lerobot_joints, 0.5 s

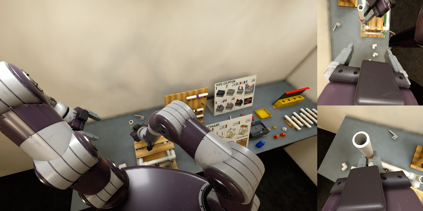R joints -52 25 49 90 -3 -30 1, 365 204 290, 43 57 -70, 80 -60 0, 20. L joints 55 11 14 117 -153 -61 33, 278 344 441, 13 -50 -86, -97 -26 0, 94. Torso joints 880. Base. Camera 16 12 990, 62 8 -78, 13 -99 0
{"right_j1.pos": -51.6, "right_j2.pos": 24.9, "right_j3.pos": 49.1, "right_j4.pos": 90.1, "right_j5.pos": -2.8, "right_j6.pos": -29.9, "right_j7.pos": 1.3, "right_grip.pos": 21, "left_j1.pos": 54.6, "left_j2.pos": 11.2, "left_j3.pos": 14.4, "left_j4.pos": 116.7, "left_j5.pos": -153.3, "left_j6.pos": -61.3, "left_j7.pos": 32.5, "left_grip.pos": 100, "t1.pos": 879.6, "forward.pos": 0.0, "left.pos": 0.0, "turn_left.pos": 0.0}

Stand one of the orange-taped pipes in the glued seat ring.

{"right_j1.pos": -51.5, "right_j2.pos": 25.3, "right_j3.pos": 49.9, "right_j4.pos": 90.2, "right_j5.pos": -2.8, "right_j6.pos": -31.8, "right_j7.pos": 1.2, "right_grip.pos": 0, "left_j1.pos": 54.6, "left_j2.pos": 11.2, "left_j3.pos": 14.4, "left_j4.pos": 116.7, "left_j5.pos": -153.3, "left_j6.pos": -61.3, "left_j7.pos": 32.5, "left_grip.pos": 100, "t1.pos": 879.5, "forward.pos": 0.0, "left.pos": 0.0, "turn_left.pos": 0.0}
